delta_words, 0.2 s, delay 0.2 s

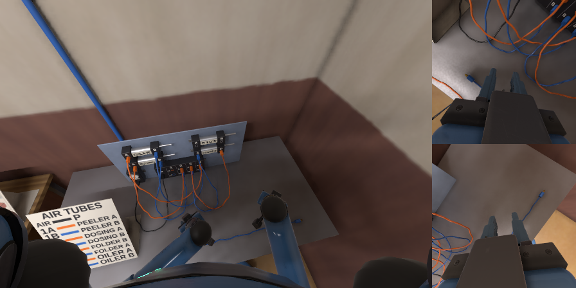R 233 703 260, 27 86 44, 84 1 -54, 32. L -129 804 202, -35 86 38, 73 -1 69, 32. Base. Camera 1722, 0 78 63, 100 0 0

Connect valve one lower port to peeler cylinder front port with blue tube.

R right 5 down 1 cw 2 L left 2 down 1 near 2 ccw 1 B500500500
